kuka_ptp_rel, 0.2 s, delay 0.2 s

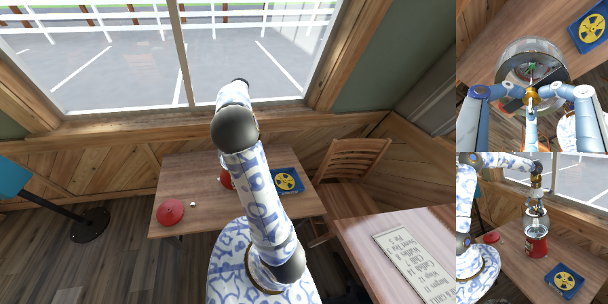R joints -36 34 -48 86 26 72 143, 557 36 366, 1 1 -100, -93 -37 -1, 24, tips 0 -20 131, 17 10 131, -19 10 132. Torso joints 582. Base. Head -7 49. Camera 18 142 884, 66 -8 -75, -12 -99 0

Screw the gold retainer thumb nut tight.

PTP_REL {A1 2.51, A2 -1.17, A3 4.20, A4 -0.17, A5 -2.57, A6 -0.59, A7 -16.34}
GRIP(31.3)
SET_thumb({thumb_x 0.0, thumb_y -3.0, thumb_z 0.3})
SET_index({index_x 1.7, index_y 1.4, index_z 0.5})
SET_middle({middle_x -1.9, middle_y 1.4, middle_z -0.2})
